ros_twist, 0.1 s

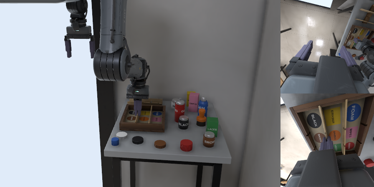R 282 -275 41, -2 1 -100, 0 -100 -1, 3. L 320 -21 288, 0 0 -100, 0 -100 0, 94. Base. Camera -831 -408 555, 93 10 -35, 11 -99 0

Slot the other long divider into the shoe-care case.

right_twist: {linear: {x: 0.000, y: 0.001, z: -0.014}, angular: {x: 0.00, y: 0.00, z: 0.00}}
right_gripper: {position: 0.000}
left_twist: {linear: {x: 0.000, y: 0.000, z: 0.000}, angular: {x: 0.00, y: 0.00, z: 0.00}}
left_gripper: {position: 0.094}
cmd_vel: {linear: {x: 0.000, y: 0.000}, angular: {z: 0.00}}
